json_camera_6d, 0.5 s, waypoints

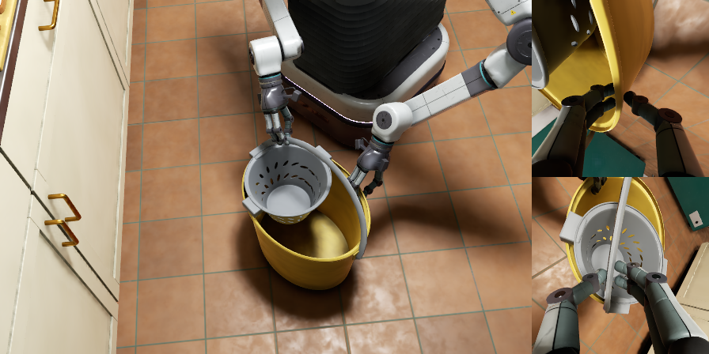R 46 -100 1565, 21 93 29, -51 36 -78, 9, tips 0 -27 145, 12 0 147, -12 -1 145. L 256 46 1577, -26 82 50, 86 -4 51, 9, tips 0 13 145, 12 -12 147, -12 -13 147. Camera 1645, -5 -53 -85
{"right": {"position": [0.046, -0.100, 1.565], "rotation": [0.834, -0.013, -0.551, -0.510, 0.359, -0.781], "gripper": 0.009, "thumb": [0.000, -0.027, 0.145], "index": [0.012, 0.000, 0.147], "middle": [-0.012, -0.001, 0.145]}, "left": {"position": [0.256, 0.046, 1.577], "rotation": [-0.437, -0.564, 0.701, 0.861, -0.038, 0.507], "gripper": 0.009, "thumb": [0.000, 0.013, 0.145], "index": [0.012, -0.012, 0.147], "middle": [-0.012, -0.013, 0.147]}}

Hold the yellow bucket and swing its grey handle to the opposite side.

{"right": {"position": [0.042, -0.099, 1.562], "rotation": [0.822, -0.012, -0.569, -0.524, 0.376, -0.765], "gripper": 0.006, "thumb": [0.000, -0.025, 0.145], "index": [0.012, -0.002, 0.145], "middle": [-0.012, -0.001, 0.145]}, "left": {"position": [0.256, 0.047, 1.577], "rotation": [-0.437, -0.564, 0.701, 0.861, -0.038, 0.506], "gripper": 0.000, "thumb": [0.000, 0.007, 0.145], "index": [0.012, -0.006, 0.146], "middle": [-0.012, -0.008, 0.146]}}
